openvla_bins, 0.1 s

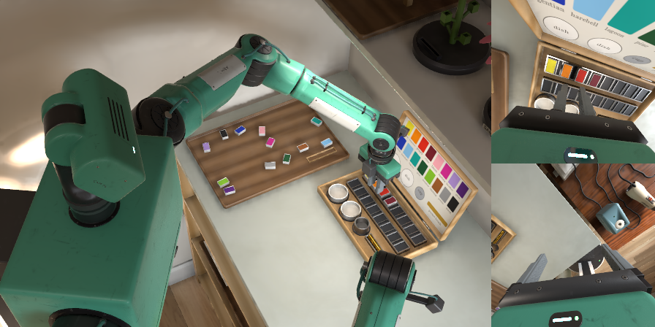R 265 329 1369, 3 64 77, -12 77 -63, 110. L 347 57 1820, 4 64 77, 56 62 -55, 22. Camera 1509, -4 -64 -77

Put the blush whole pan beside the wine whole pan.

128 128 128 128 128 128 255 112 118 137 128 119 118 51
